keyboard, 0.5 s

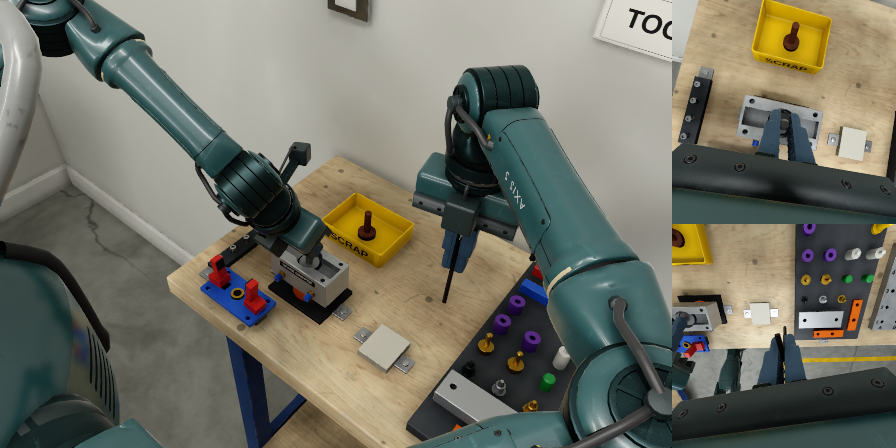R 148 484 448, -1 100 -2, 88 0 -47, 4. L -28 600 577, 31 87 38, 77 0 -63, 10. Base. Camera 707, 1 69 72, 100 -2 0

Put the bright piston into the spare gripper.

R> x4 L> f20 x10
